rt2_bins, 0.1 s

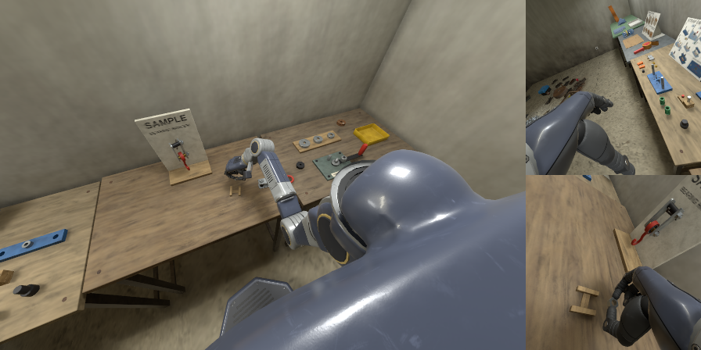R 539 -226 878, 1 0 -100, 76 65 1, 5, tips 18 32 107, 18 60 108, 7 45 64, -10 42 58, -22 41 52. L 341 480 1231, 25 8 -97, -3 -100 -9, 96, tips 15 12 123, 21 -106 124, 4 -106 125, -13 -107 122, -28 -104 102. Base. Head -36 53. Camera 93 -43 1524, 49 -36 -80, -59 -81 0

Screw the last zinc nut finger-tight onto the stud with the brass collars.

0 120 112 129 128 128 128 255 128 128 128 128 128 128 128 128 128 128 128 128 128 128 128 128 128 128 128 128 128 0 128 128 128 128 128 128 128 128 128 128 128 128 128 128 128 128 128 128 128 128
